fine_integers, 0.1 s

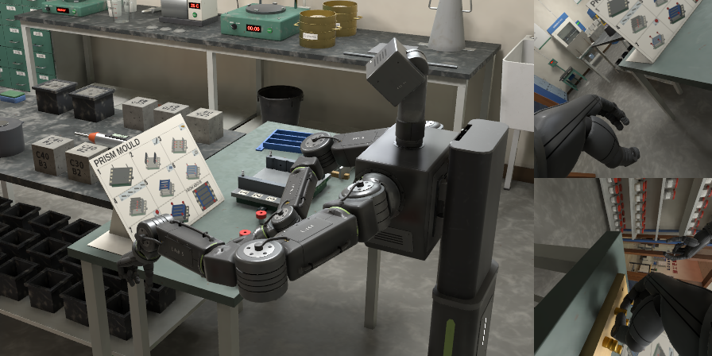R 470 131 821, 72 -19 -67, 26 97 0, 0, tips 15 29 89, 16 46 91, 5 37 59, -9 34 53, -18 33 48. L 533 407 897, 0 0 -100, -97 26 0, 34, tips 13 -16 104, 20 -62 105, 6 -63 106, -9 -34 55, -18 -33 50. Base. Camera -427 1540 1815, 44 -80 -41, -88 -48 -1
46956,13125,82060,3000,22869,-1340,17,1450,2864,8928,1562,4618,9083,539,3664,5929,-855,3358,5299,-1757,3290,4780,53265,40656,89714,19127,-24907,54,3415,1273,-1576,10439,1972,-6226,10508,558,-6276,10559,-859,-3387,5519,-1818,-3297,4985,0,0,0

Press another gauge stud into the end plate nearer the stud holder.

46918,13022,82982,3094,22867,-1398,0,1550,3964,8428,1762,3618,8483,536,3664,5695,-858,3363,5136,-1699,3390,4627,53258,40655,89716,19128,-24908,54,3399,1291,-1599,10438,1975,-6230,10506,560,-6271,10555,-861,-3389,5527,-1795,-3298,4991,-1,0,-1
